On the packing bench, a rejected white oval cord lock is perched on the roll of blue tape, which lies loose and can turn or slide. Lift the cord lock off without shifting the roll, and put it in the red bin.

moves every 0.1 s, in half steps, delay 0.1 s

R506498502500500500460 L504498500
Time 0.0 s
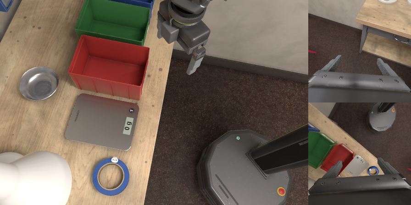C568 R520629335500600500556500417110e562558393 L562681156436576494492501600110e658670189

R504502500496506500460
R502510496492514498460
R498520492486524495500 L502500500
R494526488480532493460
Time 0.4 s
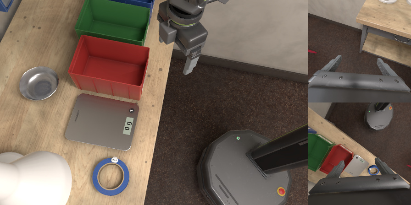C568 R519631334501600496550496413089e562559394 L563681156436576494492501600110e658670189

R493534480476540491460
R489540474476546487469 L502498500
R485542467477550483500
R482542459479552483500
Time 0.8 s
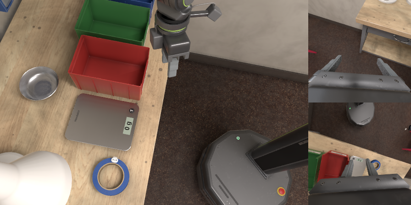C568 R516639329506597478519477405036e560558392 L562681156436576494492501600110e657670189

R476544457481552481500
R475540465485546483500
R487524481492528492500
R500504496496510498500
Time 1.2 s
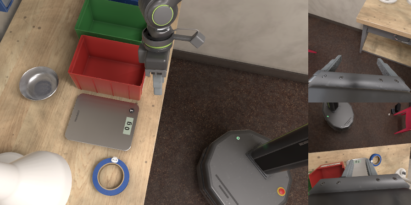C568 R510649321508593463481465408036e552547371 L562681156436576494492501600110e658670189

hold
hold
hold
hold
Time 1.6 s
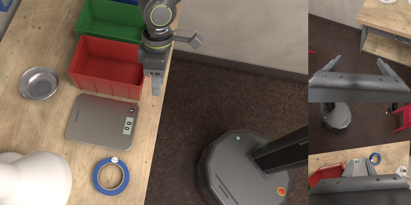C568 R511649321508592462479464409036e551547371 L563681156436576494492501600110e658670189

hold
R508496500
hold
hold
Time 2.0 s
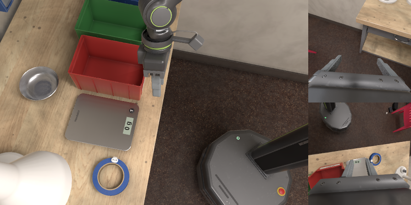C568 R511649321508592462479464409036e551547371 L562681156436576494492501600110e657670189

hold
hold
R504496500
hold
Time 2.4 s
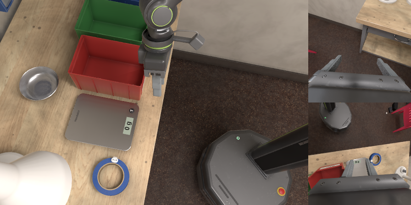C568 R511649321508592462479464409036e551547371 L562681156436576494492501600110e657670189

R502494504500502500500
R498490508498506500500
R494486512496508500500
R491486516494512500500
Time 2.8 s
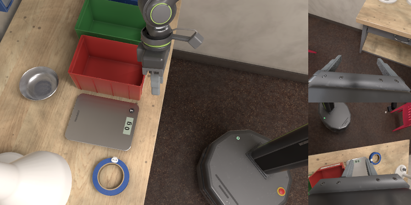C568 R510648322507592461476464410036e552547372 L562681156436576494492501600110e657670189

R487484520494516502500
R483484523492518502500
R483486527490520500500
R481488527490524498500
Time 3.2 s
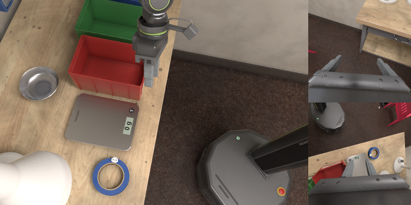C568 R505645326501589455466459416036e555553383 L562681156436576494492501600110e658670189

R479492527488526496500
R479498527488528496500
R477506527488532496500e518588553
R477514523486534493500e514598547
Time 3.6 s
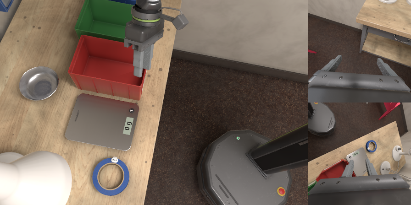C568 R499645331494585448448453429036e559566395 L562681156436576494492501600110e658670189

R477522517486534489500e511608538
R478530507484534487500
R474538497485536485500
R475544485485536483500
